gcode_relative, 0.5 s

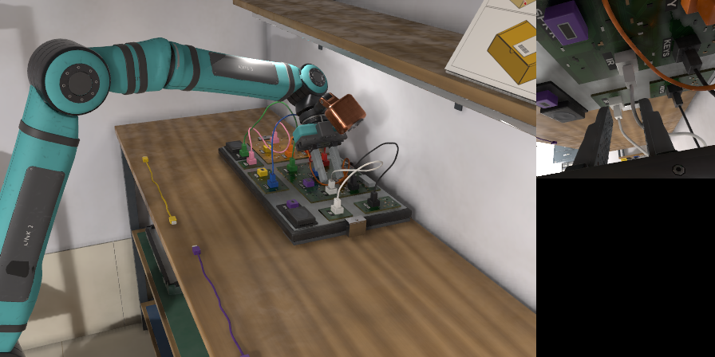R 779 -253 88, -26 -61 -75, 92 -39 0, 30. Base. Camera -136 -1011 616, 63 66 -41, 72 -69 -1

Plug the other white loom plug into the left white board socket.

G91 G1 X-9.3 Y-8.2 Z3.3
